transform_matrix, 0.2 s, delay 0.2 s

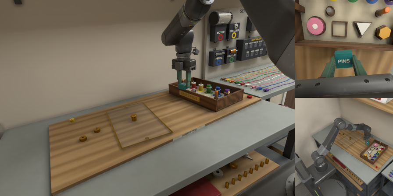R 686 -144 112, 0 0 -100, -97 -25 0, 39. Base. Camera 27 353 381, 85 -37 -38, -44 -90 -9
matrix: 0.247 -0.969 -0.003 0.686 -0.969 -0.247 0.001 -0.144 -0.002 0.003 -1.000 0.112; gripper: 0.039
base: 0.000 0.000 0.000

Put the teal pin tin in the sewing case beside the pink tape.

matrix: 0.110 -0.994 0.003 0.710 -0.994 -0.110 0.001 -0.208 -0.001 -0.003 -1.000 0.093; gripper: 0.035
